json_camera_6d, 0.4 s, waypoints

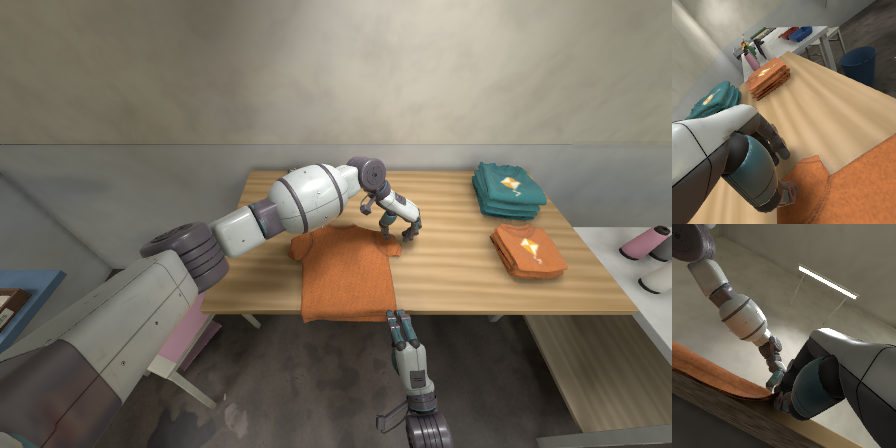R 148 243 675, -14 -60 79, -3 -79 -61, 0, tips 20 46 154, 29 63 155, 7 60 154. L 191 36 818, 1 67 74, -100 -3 4, 37, tips 21 -29 153, 30 -86 155, 6 -86 155. Base. Head 0 48. Camera 673, 0 -67 -74
{"right": {"position": [0.148, 0.243, 0.675], "rotation": [-0.990, 0.107, -0.091, -0.029, -0.790, -0.612], "gripper": 0.000, "thumb": [0.020, 0.046, 0.154], "index": [0.029, 0.063, 0.155], "middle": [0.007, 0.060, 0.154]}, "left": {"position": [0.191, 0.036, 0.818], "rotation": [-0.042, 0.737, -0.674, -0.999, -0.025, 0.035], "gripper": 0.037, "thumb": [0.021, -0.029, 0.153], "index": [0.030, -0.086, 0.155], "middle": [0.006, -0.086, 0.155]}, "base": [0.000, 0.000, 0.000], "head": [0.000, 0.837]}

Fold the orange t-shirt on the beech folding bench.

{"right": {"position": [0.148, 0.242, 0.675], "rotation": [-0.991, 0.103, -0.087, -0.029, -0.792, -0.609], "gripper": 0.000, "thumb": [0.025, 0.078, 0.141], "index": [0.028, 0.041, 0.146], "middle": [0.007, 0.051, 0.149]}, "left": {"position": [0.191, 0.043, 0.826], "rotation": [-0.041, 0.739, -0.672, -0.999, -0.023, 0.035], "gripper": 0.037, "thumb": [0.021, -0.029, 0.153], "index": [0.030, -0.087, 0.155], "middle": [0.006, -0.086, 0.155]}, "base": [0.000, 0.000, 0.000], "head": [0.000, 0.837]}
